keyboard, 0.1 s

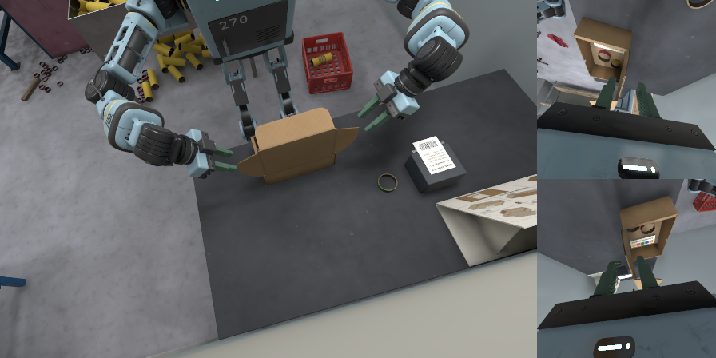R -189 665 365, 58 79 18, -26 -2 96, 36. L 182 665 463, -59 79 -15, 27 2 -96, 36. Base. Camera 1692, -11 90 42, 99 12 0

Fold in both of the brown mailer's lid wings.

R> d6 f9 w2 k1 x5 L> a7 f9 s1 k1 x5
